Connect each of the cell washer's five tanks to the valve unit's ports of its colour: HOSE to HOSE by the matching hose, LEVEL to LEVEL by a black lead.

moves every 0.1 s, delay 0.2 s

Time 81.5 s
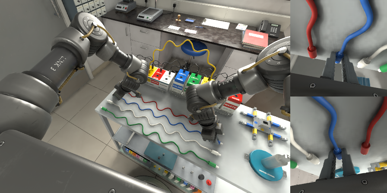C551 R582651303551582472548500588014e579545307 L455651374449582528452500412014e452548350

hold
R499486501503501506500 L502487500497499494500
R498471504507502513500 L505474501493498487500
R498457511511505519500e562452474 L509462504490495480500
R497455515514508523500e574459463 L513461505488492476500
R497456521515510525500 L518464509488490473500
R498460524517511525500 L521469512488489472500
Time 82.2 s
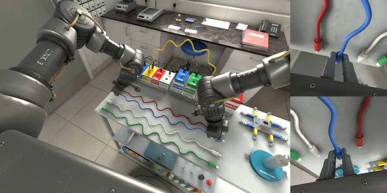C551 R582643304538590478550500587014e591534302 L456644374460590520454500411014e442540350

R498464526517512524500 L522474514490488472500
R498465528518513523500 L522477515491487472500
R498466530519513522500 L522478516493487472500
R497468531520514521500 L523479517494486472500
R494470534521515519500 L522480519495485472500
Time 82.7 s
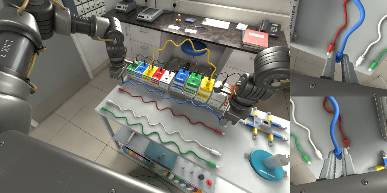C551 R581623316498600501565500576014e622522281 L466629379502600499471500404014e419533348

R490471537521516517500 L522482520496484473500
R483473542521518515500 L520483521498483473500
R476475546521519514500e503510501 L519484521500481475500
R467479551520521512500e488507520 L517486523502479477500
R460483554519522509500 L517488523503478480500
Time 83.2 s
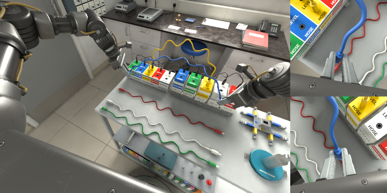C551 R577609333474589538582500557014e636526266 L476619388546589498496500400014e404540345

R453490555516522506500 L514492523504478483500
R451495555514521504500 L512495522504478486500
R452499557512521502500 L511499524504478488500
R457502557512521502500e427507553 L513502526505479489500
R473509553511518501500 L516510531505483490500
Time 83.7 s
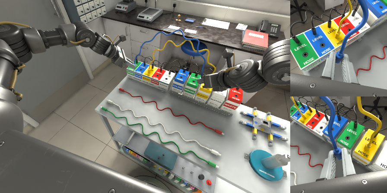C551 R557602360484569571598500522014e617530288 L484614400568569525534500406014e393553340

R492517545509513500500 L517517533505487492500e520521509
R505522532506508499500 L515522527
R508523519 L511521516502496498500
R505516506 L505514506
R501506501 L501505501
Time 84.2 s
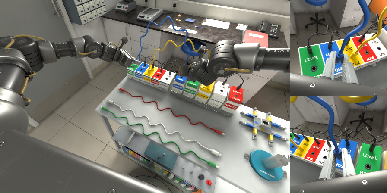C551 R549608382501558581600500498014e600539299 L491621414569558544554500416014e400562342

hold
hold
hold
hold
hold
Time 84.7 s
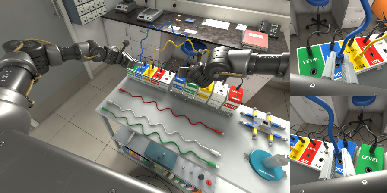C551 R550611383501558582600500498014e600540300 L492623415569557545555500416014e401563343

hold
hold
R497506499 L502505498
R495512499 L503511496
R495514499 L502513496
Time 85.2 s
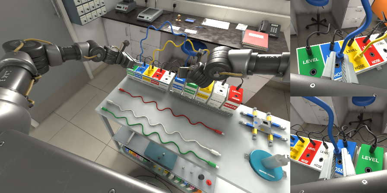C551 R550611383501558582600500498014e600540300 L492623415569557545555500416014e401564343

R498510499 L500509498
R499508499 L500508500
R500508499 L500508500
R500510500499500500500 L501510500500500501500
R500515501497500500500 L501514500499500502500
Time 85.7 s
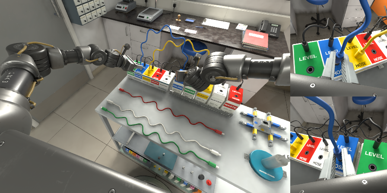C551 R548616383502558582600500498014e599544301 L492628414569557545555500416014e401566343

R500520501496500500500 L501518501498500503500
R500522501495500500500 L501521501497501503500
R500528502494499501500 L502527502496501504500
R500532503492499501500 L502531502495500505500
R500531503 L502529502
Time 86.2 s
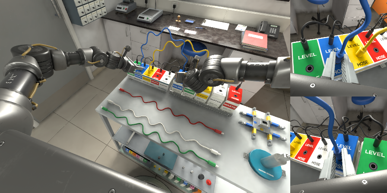C551 R549618385502557582600500497014e598547304 L493631416568558545555501416014e404568345

R500527502 L502527502
R500519502494499500500 L501519502496501503500
R499510501496499500500 L501510501497501502500
R499504500497499500500 L500503500499501501500
R499499499499499500500e500493500 L500498500500500500500
